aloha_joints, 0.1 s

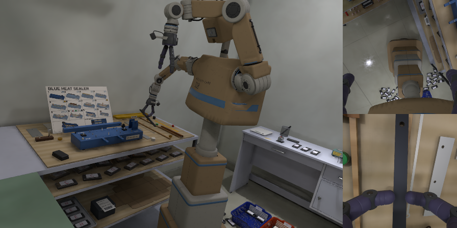R joints 65 100 -116 83 -29 16 54, 168 -649 82, 21 8 -97, 88 41 22, 12, tips 0 -14 130, 0 14 130. L joints 158 -8 -130 81 -49 74 -88, 340 59 525, 0 0 -100, 0 -100 0, 126, tips 0 75 146, 0 -74 147. Torso joints 656. Base. Camera 722 1052 600, -39 -88 -25, -92 37 15
[2.765, -0.133, -2.261, 1.410, -0.853, 1.294, -1.535, 1.00, 0.000, 0.075, 0.146, 0.000, -0.074, 0.147, 1.143, 1.737, -2.029, 1.453, -0.501, 0.283, 0.948, 0.10, 0.000, -0.014, 0.130, 0.000, 0.014, 0.130, 0.656, 0.000, 0.000, 0.000]

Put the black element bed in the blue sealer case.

[2.761, -0.137, -2.265, 1.404, -0.851, 1.295, -1.536, 1.00, 0.000, 0.075, 0.146, 0.000, -0.074, 0.147, 1.159, 1.789, -1.755, 1.608, -0.826, 0.200, 0.789, 0.00, 0.000, -0.009, 0.127, 0.000, 0.006, 0.126, 0.656, 0.000, 0.000, 0.000]
